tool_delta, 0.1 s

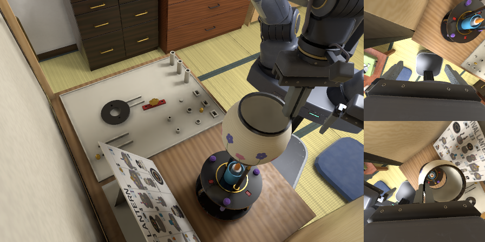R 250 403 327, 1 98 -20, -100 0 -4, 4. L 445 522 333, 0 100 0, -83 0 55, 110. Base. Camera 861, 5 81 58, 100 -7 0

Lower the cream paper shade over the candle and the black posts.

R501495509500501499496 L500500500
